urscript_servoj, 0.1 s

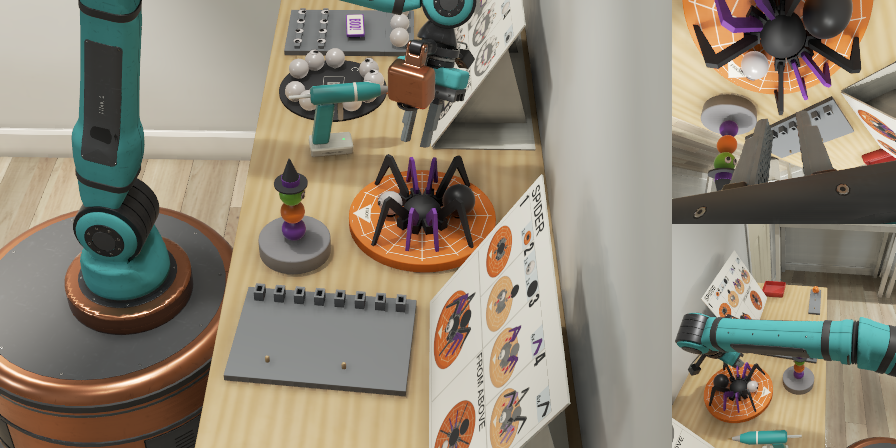R joints 2 4 96 -26 89 111, 661 -119 979, -16 -44 -88, 94 -34 0, 24. Camera 798 -1572 2042, -14 75 -65, 99 16 -3
servoj([0.0341, 0.0685, 1.6767, -0.4594, 1.5600, 1.9314])
rq_move(199)

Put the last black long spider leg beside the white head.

servoj([-0.0216, 0.0625, 1.6137, -0.4330, 1.5602, 1.8040])
